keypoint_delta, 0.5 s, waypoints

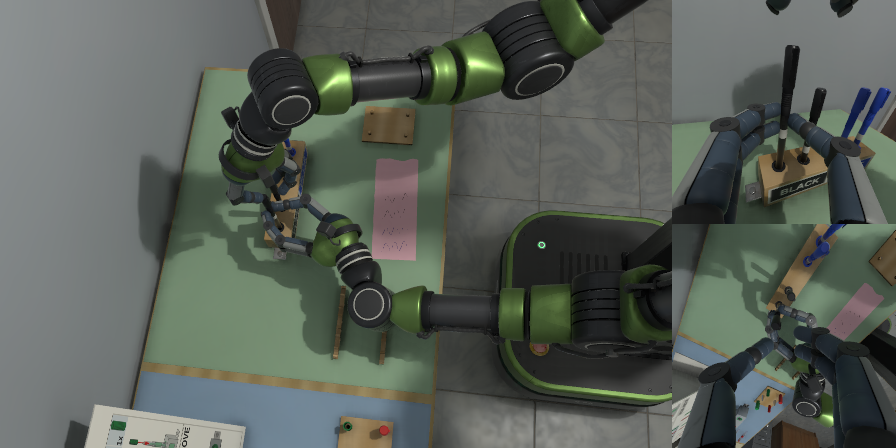R -185 917 390, 0 100 0, 84 0 54, 22, tips 0 -20 146, 12 19 147, -12 19 146. L -194 1023 390, -89 2 45, 45 -1 89, 5, tips 0 12 145, 12 -10 147, -12 -10 146. Base. Camera 1145, -8 94 34, 100 9 0

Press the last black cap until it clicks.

R499500500498500497506500502t500500500i500500500m500500500 L500531500497500496502500505t500490496i500508497m500509496 B500500500
